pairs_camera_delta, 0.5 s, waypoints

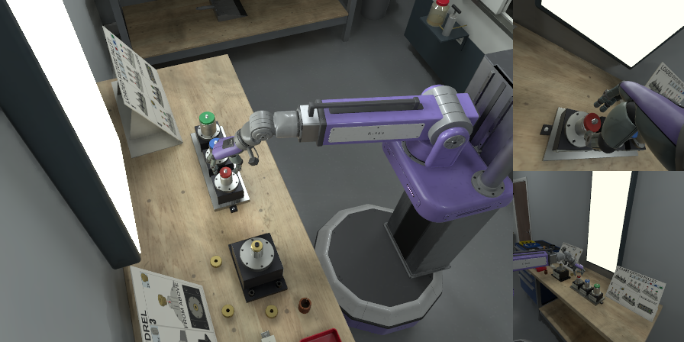R -97 -5 1343, 0 58 82, -100 -7 5, 47, tips 15 16 122, 24 78 123, 6 79 123, -8 30 76, -18 32 66. Base. Camera 2092, 0 -58 -82

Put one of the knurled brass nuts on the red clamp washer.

position x=+49 y=+93 z=-115 rotation rx=+0.0 ry=+0.1 rz=-0.1 grip=+1 thumb thumb_x=+0 thumb_y=+0 thumb_z=+0 index index_x=+0 index_y=+0 index_z=+0 middle middle_x=+0 middle_y=+0 middle_z=+0 ring ring_x=+0 ring_y=+1 ring_z=+1 little little_x=+0 little_y=+0 little_z=+4 | base forward=+0 left=+0 turn_left=+0.0
